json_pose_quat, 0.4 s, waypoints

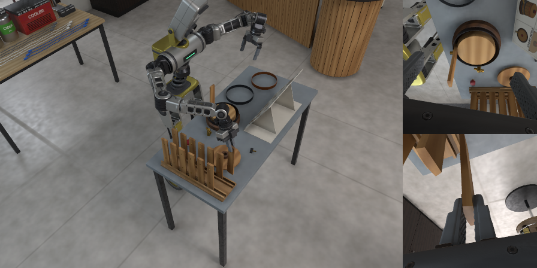R 623 -308 253, 34 -9 -94, 11 99 -6, 11. L 336 262 382, -11 -32 -94, 95 -31 0, 110. Base. Camera 1235 -1187 1499, -46 51 -73, 78 63 -6
{"right": {"position": [0.623, -0.308, 0.253], "rotation": [0.175, 0.047, 0.983, -0.039], "gripper": 0.011}, "left": {"position": [0.336, 0.262, 0.382], "rotation": [0.102, 0.797, 0.579, -0.140], "gripper": 0.110}, "base": [0.000, 0.000, 0.000]}

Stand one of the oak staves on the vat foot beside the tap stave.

{"right": {"position": [0.560, -0.217, 0.274], "rotation": [0.168, 0.275, 0.944, -0.065], "gripper": 0.000}, "left": {"position": [0.336, 0.263, 0.382], "rotation": [0.103, 0.797, 0.579, -0.140]}}
